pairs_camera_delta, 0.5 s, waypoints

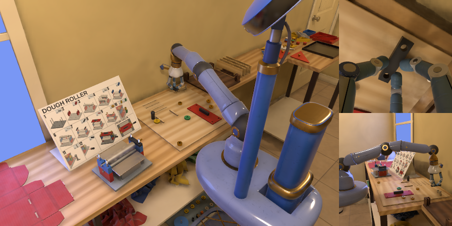R 32 -163 1696, -5 76 64, 79 -36 49, 18, tips 0 -20 147, 12 9 144, -13 9 144. Base. Camera 909, -1 -82 -58

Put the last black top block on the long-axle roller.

position x=-4 y=-12 z=-21 rotation rx=-0.1 ry=+0.0 rz=+0.0 grip=-15 thumb thumb_x=+0 thumb_y=+11 thumb_z=-5 index index_x=+1 index_y=-7 index_z=-1 middle middle_x=-1 middle_y=-7 middle_z=-1 | base forward=+0 left=+0 turn_left=+0.0
